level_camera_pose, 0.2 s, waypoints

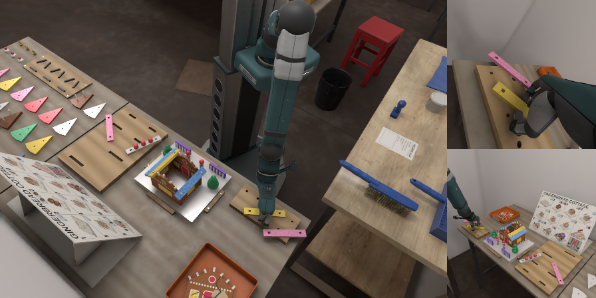R 196 926 445, 0 100 0, -10 0 -99, 14, tips 17 28 106, 17 69 107, 6 44 74. Base. Camera 941, 5 79 61, 100 -7 0
R549732361500600500490500401014t500500500i500500500m500500500 B500500500

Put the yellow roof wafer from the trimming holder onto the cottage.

R549732361500600500490500401012t501503500i500501501
